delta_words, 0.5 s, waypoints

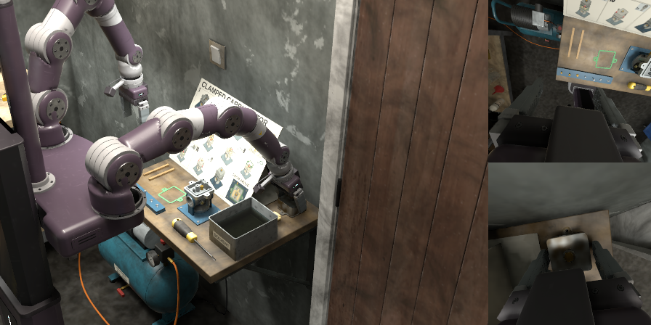R 153 1223 1636, 26 94 22, 64 0 -77, 81. L -337 1026 1801, 0 100 1, 63 0 -77, 94. Base. Camera 1255, 0 55 83, 100 0 0

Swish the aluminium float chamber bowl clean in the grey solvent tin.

R left 1 down 4 tipaway 0 close 40 L right 0 B500500500
